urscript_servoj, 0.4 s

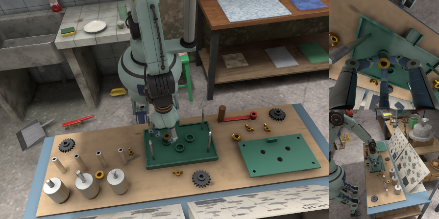R joints -4 22 117 -1 33 -82, 418 34 71, 1 0 -100, 5 100 0, 26, tips 0 -22 145, 18 10 145, -18 10 145. Torso joints 277. Base. Camera 954 20 795, -68 2 -74, 11 99 -8
servoj([-0.0773, 0.3853, 2.0335, -0.0177, 0.5790, -1.4280])
rq_move(208)
set_thumb([0.000, -0.022, 0.145])
set_index([0.018, 0.010, 0.145])
set_middle([-0.018, 0.010, 0.145])
set_torso([0.277])
set_base([0.000, 0.000, 0.0000])

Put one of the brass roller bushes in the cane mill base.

servoj([-0.0731, 0.3965, 2.0362, -0.0170, 0.5647, -1.4326])
rq_move(234)
set_thumb([0.000, -0.012, 0.141])
set_index([0.005, 0.003, 0.138])
set_middle([-0.006, 0.002, 0.139])
